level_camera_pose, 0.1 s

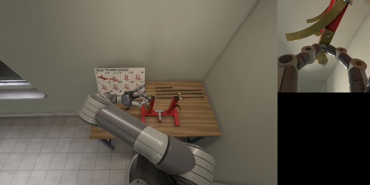R 54 725 423, 100 -1 -1, 1 32 95, 9, tips 0 -18 176, 30 123 158, 0 15 178, -30 126 156. Base. Camera 981, 0 83 55, 100 0 0
R514681356600499499501532595009t500500500i500500500m500500500r500500500 B500500500

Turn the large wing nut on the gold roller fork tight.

R514681356600500500500489599005t500504499i500502498m500499500r500500499
